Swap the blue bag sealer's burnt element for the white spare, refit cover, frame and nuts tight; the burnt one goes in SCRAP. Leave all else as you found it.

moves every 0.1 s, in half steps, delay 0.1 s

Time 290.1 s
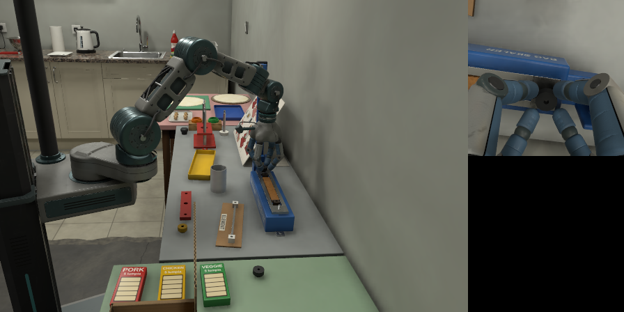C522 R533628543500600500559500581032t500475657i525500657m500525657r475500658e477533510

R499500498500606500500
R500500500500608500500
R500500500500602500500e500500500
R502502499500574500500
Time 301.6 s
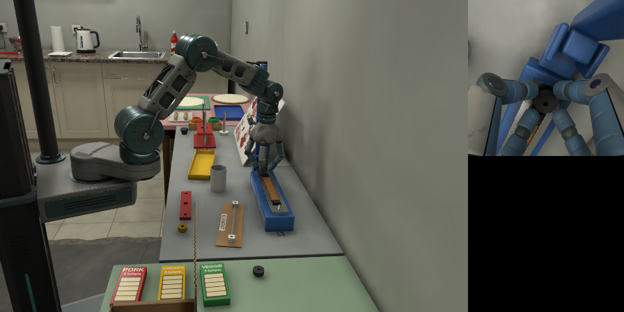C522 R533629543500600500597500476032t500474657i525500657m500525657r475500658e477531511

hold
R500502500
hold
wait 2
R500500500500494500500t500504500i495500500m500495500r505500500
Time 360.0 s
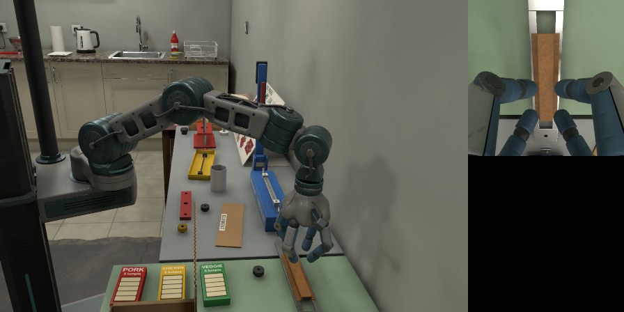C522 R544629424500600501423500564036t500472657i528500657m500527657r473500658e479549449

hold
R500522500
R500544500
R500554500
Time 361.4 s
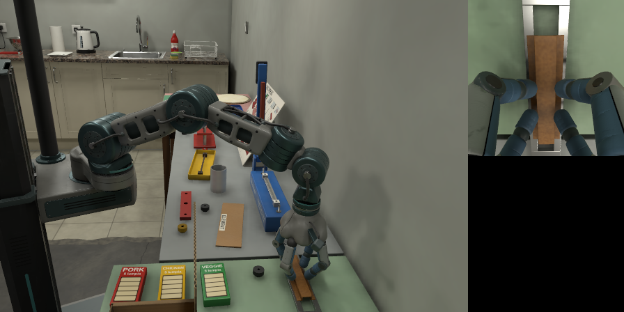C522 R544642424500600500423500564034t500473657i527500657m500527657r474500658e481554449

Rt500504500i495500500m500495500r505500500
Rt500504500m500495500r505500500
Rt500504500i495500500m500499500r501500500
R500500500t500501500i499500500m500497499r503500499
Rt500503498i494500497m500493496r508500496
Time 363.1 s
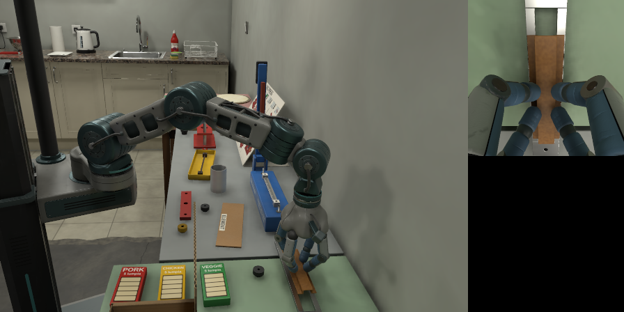C522 R544636424500600500423500564025t500478657i522500658m500522658r478500658e480552449

R500476500
R500488500
hold
hold
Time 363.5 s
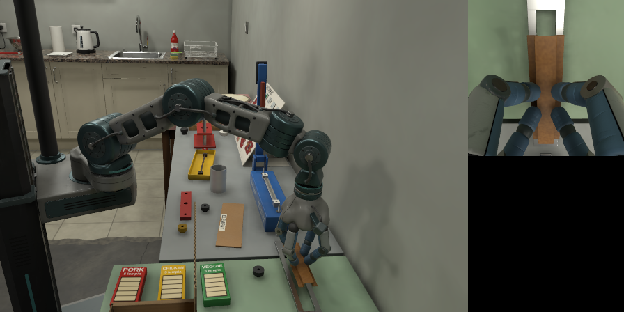C522 R544632424500600500423500564025t500478657i522500658m500522658r478500658e479550449

R497496526
R495490555
R492482588
R489478607
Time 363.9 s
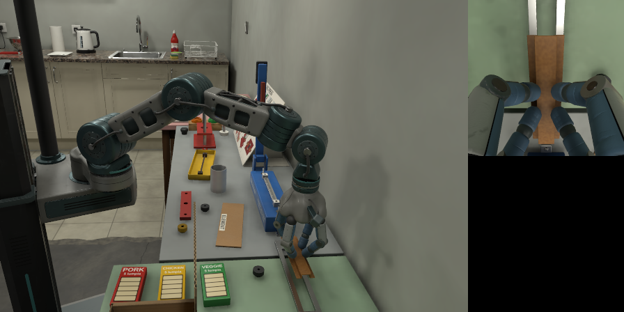C522 R544631432500600500423500564025t500478657i522500658m500522658r478500658e478547452

R488476620
R487476624e480466554
R487476624e482470553
R487476622e486474552
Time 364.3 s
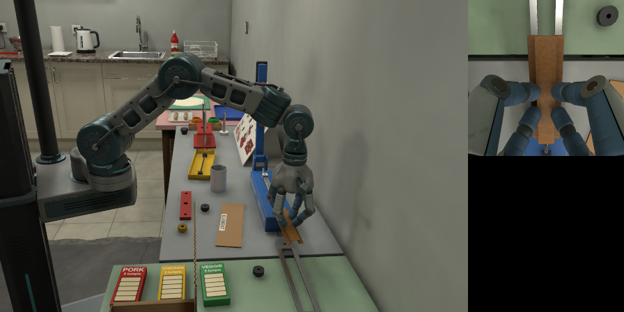C522 R541626458500600500423500564025t500478657i522500658m500522658r478500658e474538464

R488476626e488478553
R488476626
R487476624
R487478622
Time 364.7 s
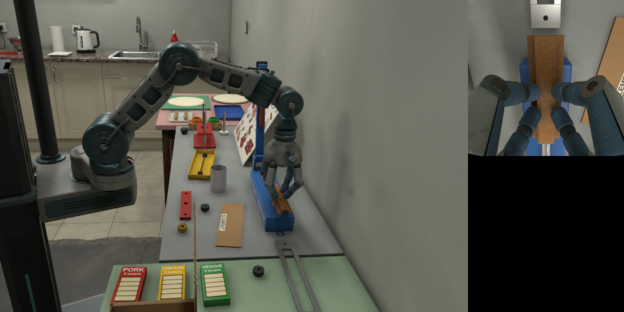C522 R538621485500600500423500564025t500478657i522500658m500522658r478500658e470533475

R488486620
R490500611
R494524574
R496544537
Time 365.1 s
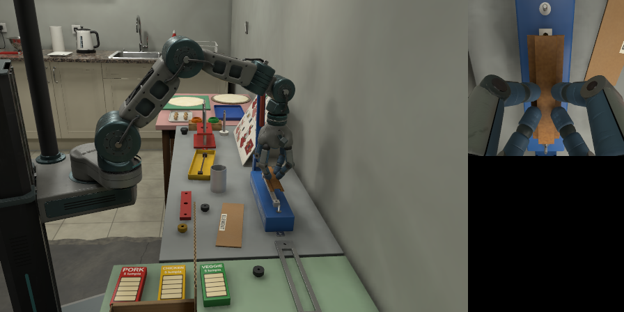C522 R536619509500600500423500563025t500478657i522500658m500522658r478500658e471531487

R498538509
R500520500
R500506500
hold
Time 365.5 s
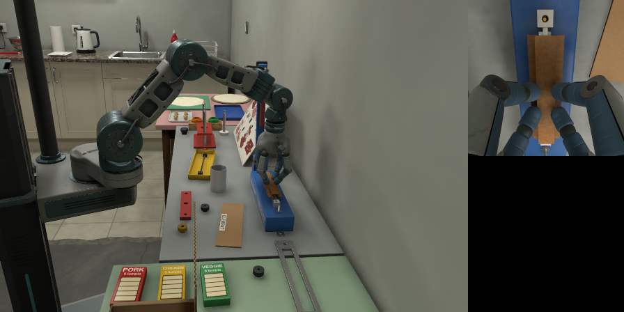C522 R536626512500600500423500564025t500478657i522500658m500522658r478500658e473533490

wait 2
R502502499
R502504499
R500504500500502500500
R500504500
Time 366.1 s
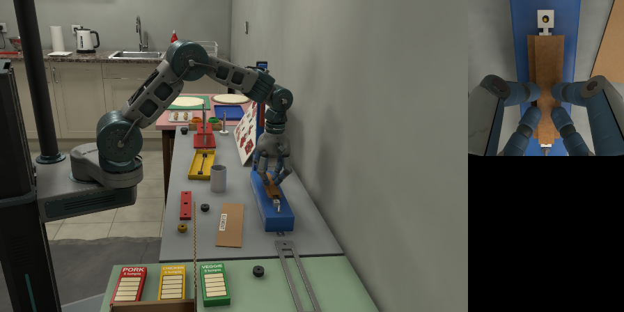C522 R536626511500600500423500564025t500478657i522500658m500522658r478500658e473533490

R500508500
R500510500e501510498
R498512501
R498510501
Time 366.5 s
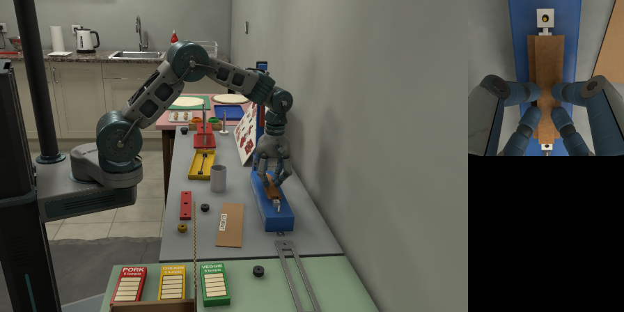C522 R536628512500600500423500564025t500478657i522500658m500522658r478500658e473534490

R500512500
R500512500
R500510500
R500506500
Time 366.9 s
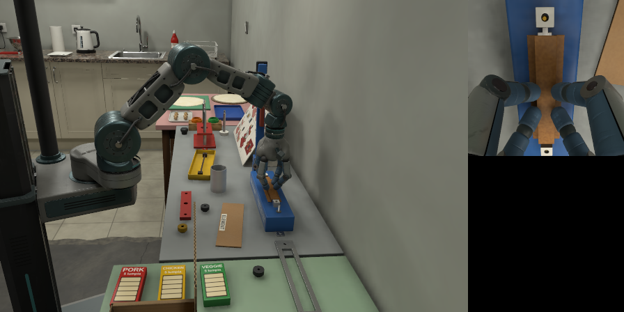C522 R536630512500600500423500564025t500478657i522500658m500522658r478500658e474535490

hold
hold
R500500500
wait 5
Rt500507497i489500494m500488494r512500494
Rt500502499i496500497m500495497r505500497
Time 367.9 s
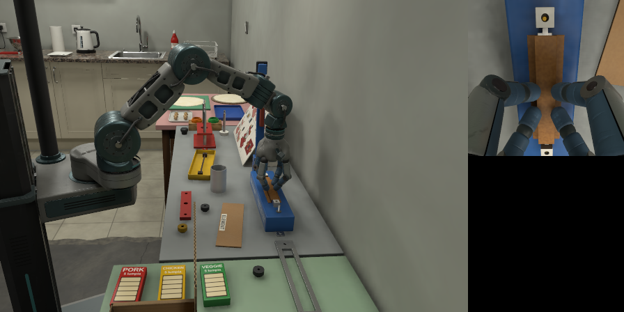C522 R536631512500600501423500564025t500478657i522500658m500522658r478500658e474535490

Rt500497500i503500499m500503499r497500499
Rt500495500i506500500m500505500r494500500
Rt500494501i506500501m500506500r493500500
Rt500497501i504500501r496500501
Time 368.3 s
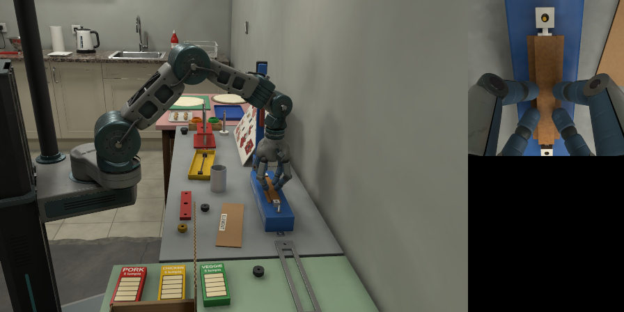C522 R536631511500600500423500564031t500474657i525500657m500525657r475500657e474535490

R500498500m500502500
R500494500
R500486500
R500476500
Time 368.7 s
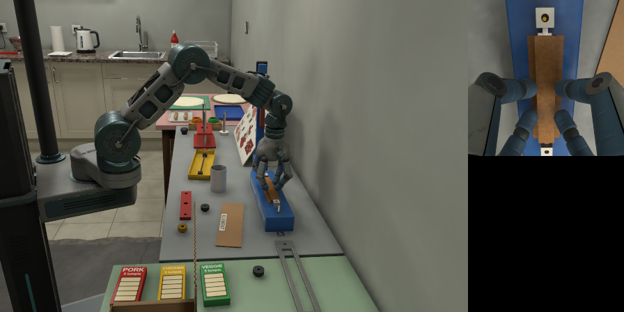C522 R536630511500600500423500564036t500472658i527500658m500528657r472500658e474535490

R500468500
R500464500
R500470500
R500484500
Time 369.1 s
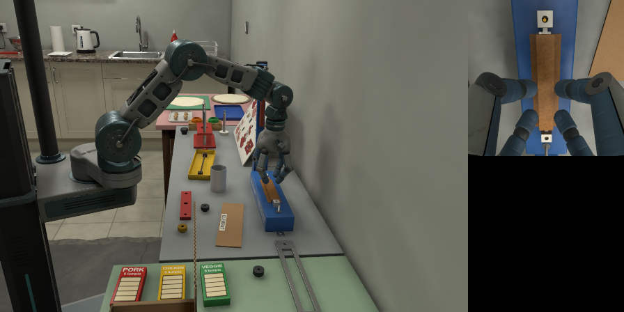C522 R536623512500600500423500564036t500472658i527500658m500528657r472500658e472533489

hold
hold
R503496474500512500500t500495499i505500500m500505500r495500499
R505488445500528500500t500483499i517500500m500517500r483500499
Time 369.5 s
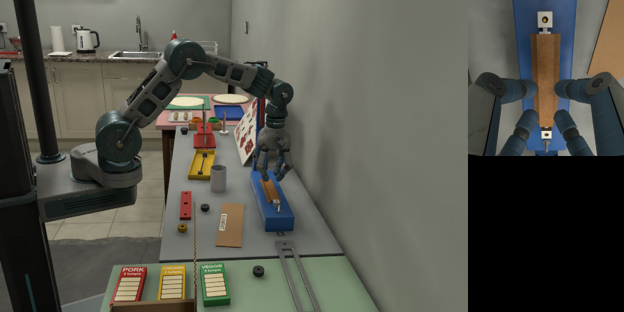C522 R536622511500600500424500565036t500472658i528500658m500528657r472500658e472532489

R508484412500544500500t500483500i517500500m500517500r483500500
R511482393500554500500
R514484380500562500500
R513488376500564500500r498500500
